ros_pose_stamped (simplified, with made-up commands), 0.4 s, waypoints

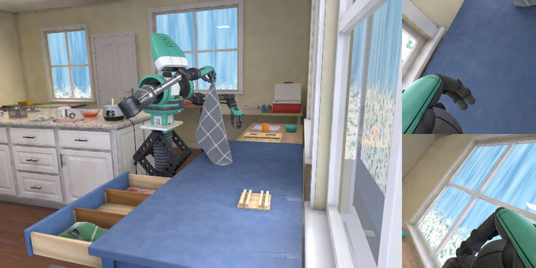R 368 -125 1282, 37 68 -64, 32 55 77, 0, tips 15 38 125, 24 45 124, 7 48 125, -10 43 56, -22 42 51. L 419 261 950, 0 1 -100, -73 68 1, 48, tips 15 -15 124, 24 -78 125, 7 -78 126, -10 -40 66, -22 -39 60. Base. Camera 863 -1789 1329, -32 93 -20, 95 32 -3
right_pose: {position: {x: 0.3679, y: -0.1246, z: 1.2819}, orientation: {x: 0.228, y: 0.875, z: 0.414, w: 0.101}}
right_gripper: {position: 0.0000}
right_thumb: {thumb_x: 0.0150, thumb_y: 0.0385, thumb_z: 0.1248}
right_index: {index_x: 0.0236, index_y: 0.0448, index_z: 0.1238}
right_middle: {middle_x: 0.0067, middle_y: 0.0483, middle_z: 0.1255}
right_ring: {ring_x: -0.0102, ring_y: 0.0430, ring_z: 0.0559}
right_little: {little_x: -0.0219, little_y: 0.0416, little_z: 0.0508}
left_pose: {position: {x: 0.4192, y: 0.2609, z: 0.9503}, orientation: {x: -0.400, y: 0.917, z: 0.005, w: 0.000}}
left_gripper: {position: 0.0481}
left_thumb: {thumb_x: 0.0152, thumb_y: -0.0151, thumb_z: 0.1244}
left_index: {index_x: 0.0237, index_y: -0.0784, index_z: 0.1254}
left_middle: {middle_x: 0.0065, middle_y: -0.0781, middle_z: 0.1256}
left_ring: {ring_x: -0.0099, ring_y: -0.0404, ring_z: 0.0658}
left_little: {little_x: -0.0216, little_y: -0.0388, little_z: 0.0598}
base: {forward: 0.0000, left: 0.0000, turn_left: 0.000}

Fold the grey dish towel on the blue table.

right_pose: {position: {x: 0.3678, y: -0.0548, z: 1.3231}, orientation: {x: 0.226, y: 0.858, z: 0.447, w: 0.111}}
right_gripper: {position: 0.0003}
right_thumb: {thumb_x: 0.0207, thumb_y: 0.0802, thumb_z: 0.1012}
right_index: {index_x: 0.0167, index_y: 0.0293, index_z: 0.1151}
right_middle: {middle_x: 0.0028, middle_y: 0.0282, middle_z: 0.1119}
right_ring: {ring_x: -0.0103, ring_y: 0.0433, ring_z: 0.0558}
right_little: {little_x: -0.0216, little_y: 0.0416, little_z: 0.0507}
left_pose: {position: {x: 0.4194, y: 0.2571, z: 0.9506}, orientation: {x: -0.393, y: 0.920, z: 0.003, w: 0.001}}
left_thumb: {thumb_x: 0.0151, thumb_y: -0.0145, thumb_z: 0.1245}
left_index: {index_x: 0.0237, index_y: -0.0785, index_z: 0.1254}
left_middle: {middle_x: 0.0065, middle_y: -0.0785, middle_z: 0.1257}
left_ring: {ring_x: -0.0099, ring_y: -0.0405, ring_z: 0.0656}
left_little: {little_x: -0.0214, little_y: -0.0388, little_z: 0.0598}
base: {forward: -0.0001, left: 0.0001, turn_left: 0.000}
